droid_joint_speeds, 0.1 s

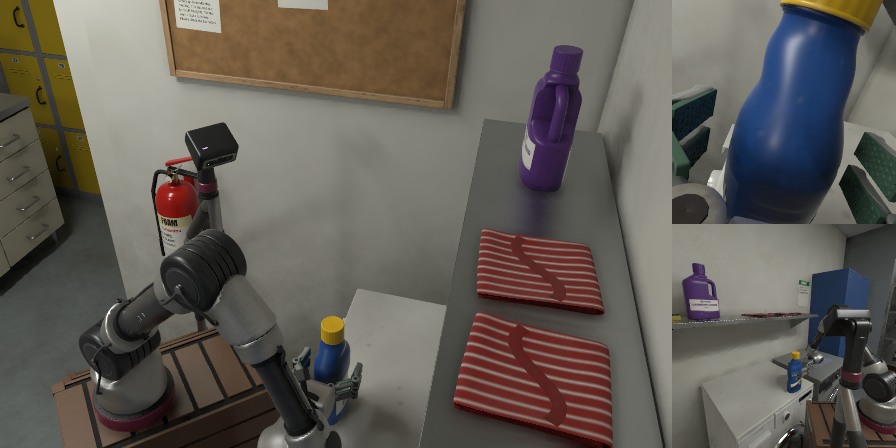R joints -30 37 115 79 90 28, 493 315 148, -64 76 -10, 77 64 0, 108. Camera 1272 -117 1121, -72 40 -56, 48 88 1

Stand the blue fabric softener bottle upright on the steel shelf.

[-0.02, 0.09, 0.00, 0.02, -0.03, -0.08, 0.03]
